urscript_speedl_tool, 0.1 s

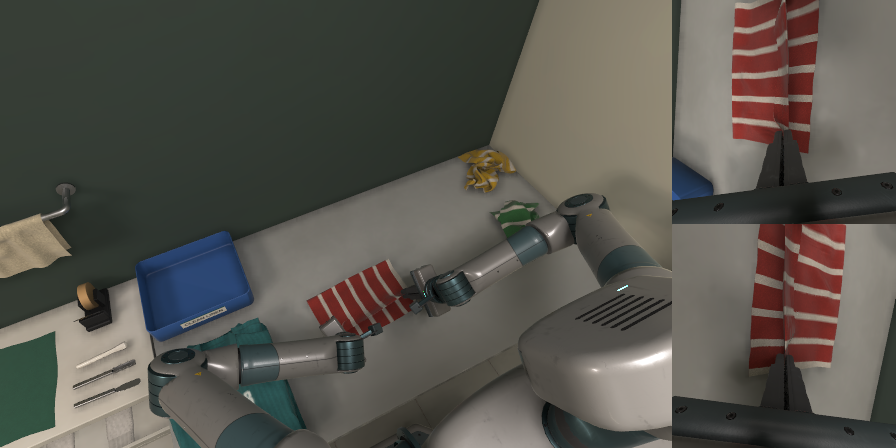R 170 1078 564, -31 86 41, -37 -50 78, 2. L -34 1080 439, -11 86 51, 59 47 -66, 2. Base. Camera 1119, -3 79 61, 100 4 0

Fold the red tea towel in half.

speedl(in_tool([-0.002, -0.005, 0.002, 0.00, 0.00, 0.00]), a=5) # right
rq_move(255) # right
speedl(in_tool([-0.005, 0.002, 0.003, 0.00, 0.00, 0.00]), a=5) # left
rq_move(255) # left
set_base([0.000, 0.000, 0.00])
